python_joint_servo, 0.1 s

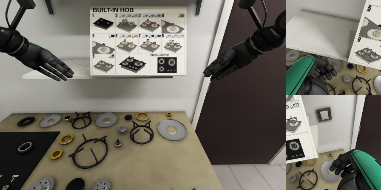R joints 60 50 -20 103 68 -96 74, 518 -247 493, 11 63 -77, 87 -43 -23, 40, tips 15 19 124, 22 74 125, 4 74 125, -13 74 121, -28 77 109. L joints 63 54 -25 102 71 -92 75, 525 250 492, 12 -63 -77, -87 -44 23, 40, tips 15 -19 124, 21 -74 125, 4 -74 125, -13 -75 122, -27 -77 109. Torso joints 393. Base. Camera 96 -2 656, 86 -2 -51, -2 -100 0
right.servo_j([1.043, 0.881, -0.341, 1.805, 1.182, -1.682, 1.287])
right.gripper.move(0.040)
right.move_thumb(0.015, 0.019, 0.124)
right.move_index(0.022, 0.074, 0.125)
right.move_middle(0.004, 0.074, 0.125)
right.move_ring(-0.013, 0.074, 0.121)
right.move_little(-0.028, 0.077, 0.109)
left.servo_j([1.099, 0.947, -0.445, 1.784, 1.234, -1.605, 1.308])
left.gripper.move(0.040)
left.move_thumb(0.015, -0.019, 0.124)
left.move_index(0.021, -0.074, 0.125)
left.move_middle(0.004, -0.074, 0.125)
left.move_ring(-0.013, -0.075, 0.122)
left.move_little(-0.027, -0.077, 0.109)
torso.move(0.393)
base.move(0.000, 0.000, 0.000)

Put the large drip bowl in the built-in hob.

right.servo_j([1.112, 0.853, -0.458, 1.798, 1.088, -1.735, 1.228])
right.move_middle(0.005, 0.074, 0.125)
right.move_ring(-0.013, 0.075, 0.121)
left.servo_j([1.165, 0.907, -0.551, 1.786, 1.127, -1.671, 1.266])
left.move_little(-0.028, -0.076, 0.109)
